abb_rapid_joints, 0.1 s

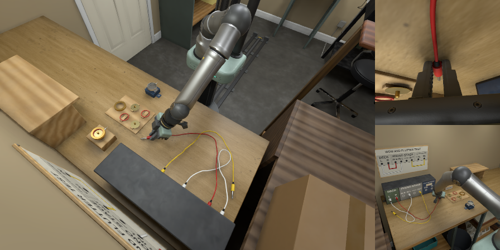R joints -42 54 -35 95 -12 22 77, 660 77 15, 41 -40 -82, 69 72 0, 12. Torso joints 504. Base. Camera 895 378 742, -45 -24 -86, -55 83 6
MoveAbsJ [-41.7,53.5,-34.7,95.4,-12.1,21.9,77.4], vmax, fine, tool0;
g_MoveTo 12.2;
Set_torso [504.3];
Set_base [0.0,0.0,0.0];

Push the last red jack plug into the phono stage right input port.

MoveAbsJ [-41.8,52.9,-34.8,95.6,-12.2,22.1,77.1], vmax, fine, tool0;
g_MoveTo 0.2;
Set_base [0.1,0.0,0.0];
